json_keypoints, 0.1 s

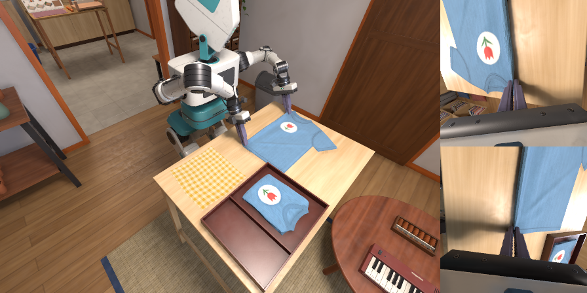R 352 -14 778, 45 0 -89, 89 1 45, 5. L 352 371 780, 44 0 -90, -90 -2 -44, 4. Base. Camera 806 -603 1504, -51 47 -72, 67 74 1
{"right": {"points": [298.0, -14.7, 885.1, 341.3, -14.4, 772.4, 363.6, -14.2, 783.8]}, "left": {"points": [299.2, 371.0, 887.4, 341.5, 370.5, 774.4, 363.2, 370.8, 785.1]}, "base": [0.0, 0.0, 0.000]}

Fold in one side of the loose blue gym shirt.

{"right": {"points": [299.1, -14.2, 887.0, 340.7, -13.7, 773.6, 364.8, -13.5, 785.7]}, "left": {"points": [299.3, 370.6, 888.6, 342.9, 370.4, 776.4, 360.9, 370.7, 785.1]}, "base": [-0.1, 0.1, 0.000]}
